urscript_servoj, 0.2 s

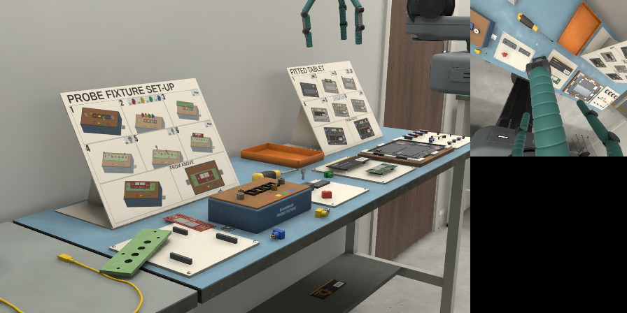R joints -12 -9 -1 122 -27 76 -72, 427 87 357, -6 -12 -99, 96 -27 -2, 128. Torso joints 854. Base. Camera -339 1498 429, 59 -77 -23, -79 -61 1
servoj([-0.2131, -0.1564, -0.0220, 2.1325, -0.4743, 1.3333, -1.2615])
rq_move(0)
set_torso([0.854])
set_base([0.000, 0.000, 0.0000])

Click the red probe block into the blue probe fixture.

servoj([-0.2127, -0.1570, -0.0247, 2.1247, -0.4782, 1.3461, -1.2670])
set_torso([0.846])
